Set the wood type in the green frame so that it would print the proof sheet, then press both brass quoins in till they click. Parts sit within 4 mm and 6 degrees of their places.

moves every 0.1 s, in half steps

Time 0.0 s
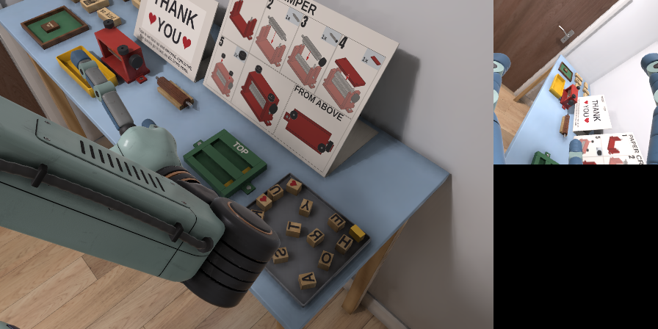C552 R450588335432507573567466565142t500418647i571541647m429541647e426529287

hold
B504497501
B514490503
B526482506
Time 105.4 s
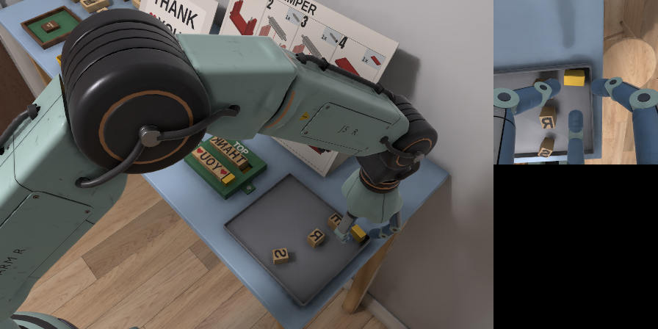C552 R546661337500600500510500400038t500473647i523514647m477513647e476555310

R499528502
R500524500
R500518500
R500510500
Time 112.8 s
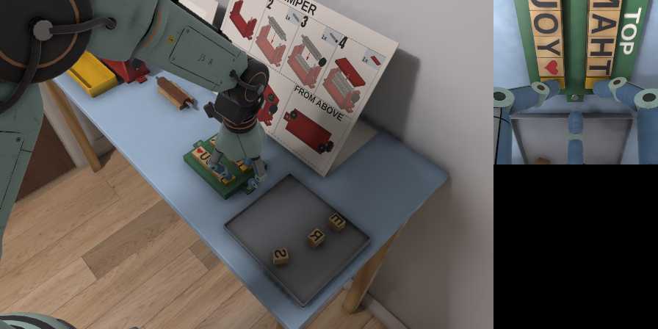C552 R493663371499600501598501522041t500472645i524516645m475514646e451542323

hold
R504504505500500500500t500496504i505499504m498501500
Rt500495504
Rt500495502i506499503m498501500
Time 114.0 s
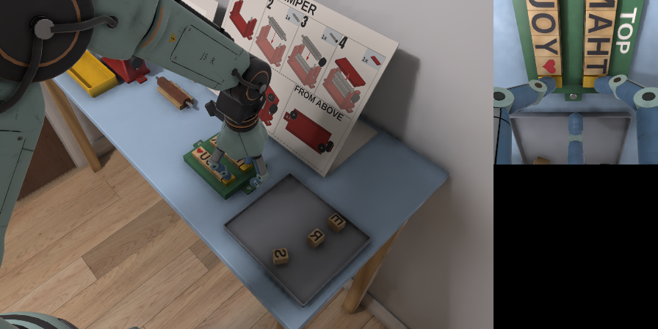C552 R493662371499600502598501522048t500467647i528515647m473515647e451542322

R495498497497500498500t500506498i491496498m506497498
R495502497t500505498m505497498
R498510499498500499500t500500501i501501501m499501501
R500518500t500498501i504502501
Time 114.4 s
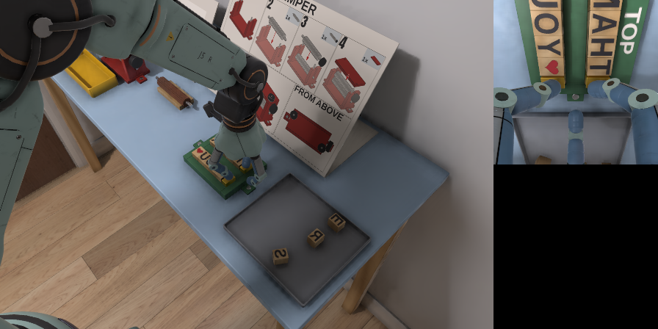C552 R493663371500600500598500522035t500473645i520512645m478513645e451542323

R500522500i505503501
R500528500t500497502i506503502
R501532498i507503502m499500500
R503536499t500496503i508503503
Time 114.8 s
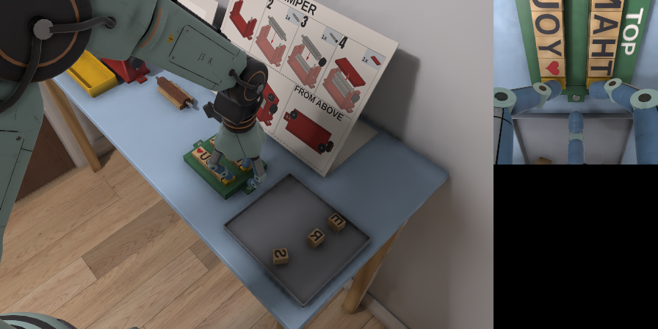C552 R493663371499600501598501522037t500474644i521513644m475515647e451542323

R503540499t500495504i508503504
Rt500494504i509503504
Ri510504504
Rt500493505i511504505
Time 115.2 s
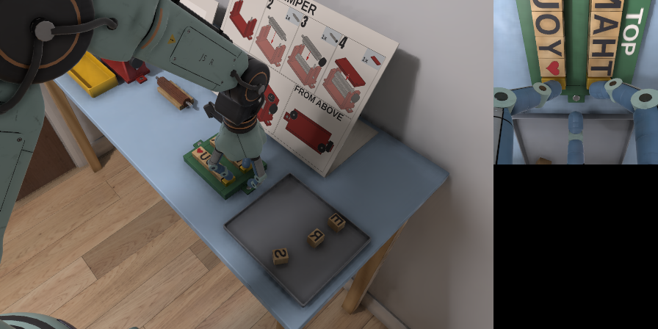C552 R492663371498600501598502522037t500474645i521513644m475514647e452543323

Rt500492505i512504505
Rt500488505i516506505m497502500
R500522500498500496500t500473504i529514504m487508500
R500498500t500458502i544523500m477513500
R496476500t500448499i554529495m474515500
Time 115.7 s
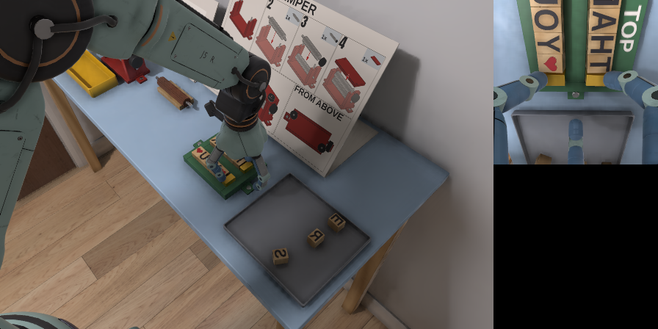C552 R493662370499600500598501521088t500446649i547527648m459524647e451542322

R495458501t500454492i545525490
R497450501503500495500t500492497i507505497
R500458500509500494500t500512501i486494503
R495458501518500490500t500518503i481490505
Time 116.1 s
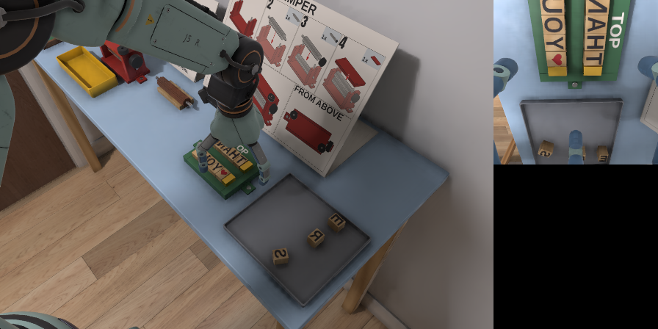C552 R492652371503600505598496522121t500430645i564536644m446531647e446537318

R485450505523500486500t500510502i488493503
R473444509525500485500t500504501
R464448513527500486500i497499501
R456456518527500486500
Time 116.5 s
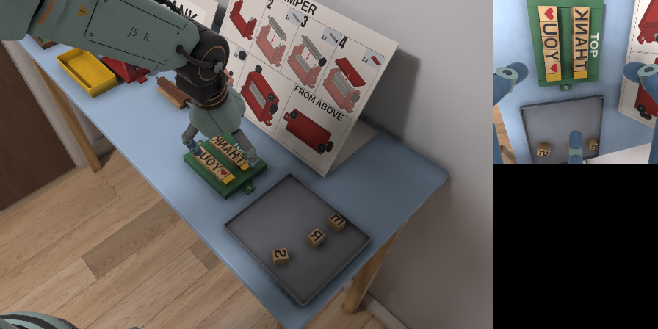C552 R486641374514596524596481519111t500437647i555532646m445532647e436528307

R450460521525500485500
R442466526525500485500
R438472528524500487500
R445478525520500491500
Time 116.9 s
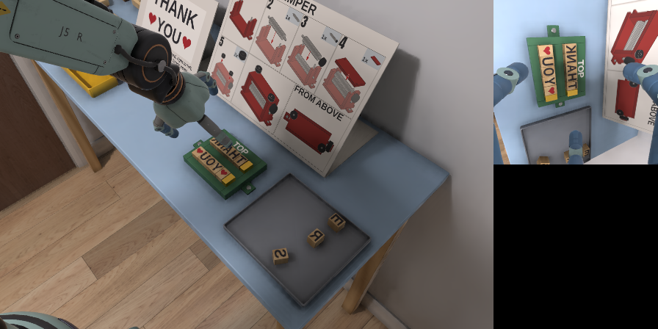C552 R474633380524588541594468514110t500437647i555532647m445532647e426523298

R457486521514500492500
R474494512508500495500
R489498507
hold
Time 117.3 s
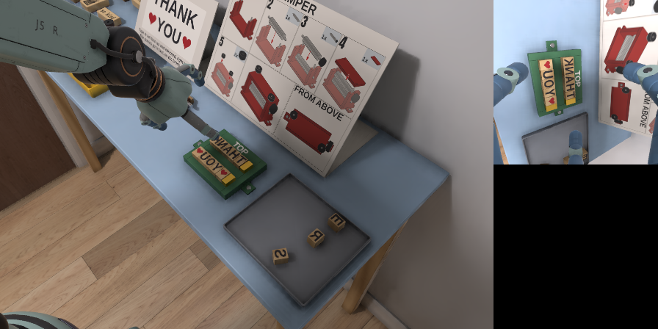C552 R470632382527585545593464512110t500437647i555532647m445532647e424522295

R500502500
hold
hold
hold
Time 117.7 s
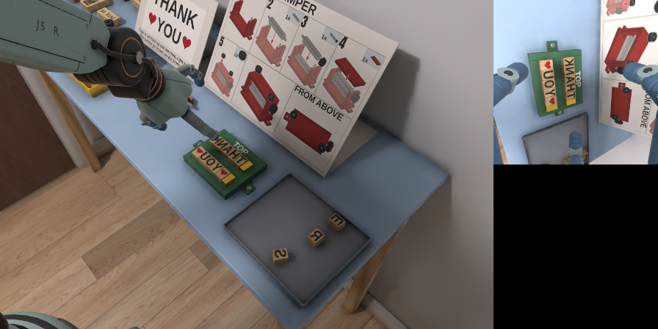C552 R470632382527585545593464513110t500437647i555532647m445532647e424522295

hold
R500500500
hold
hold
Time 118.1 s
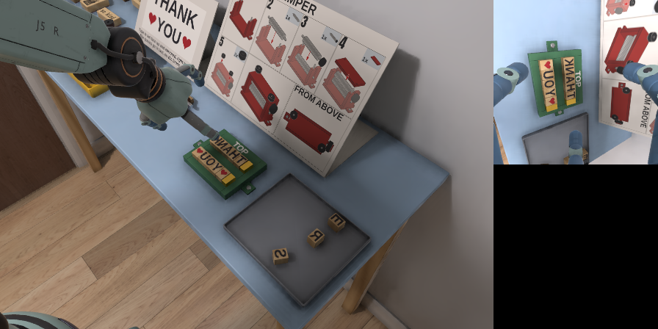C552 R470632382527585545593464513110t500437647i555532647m445532647e424522295

done
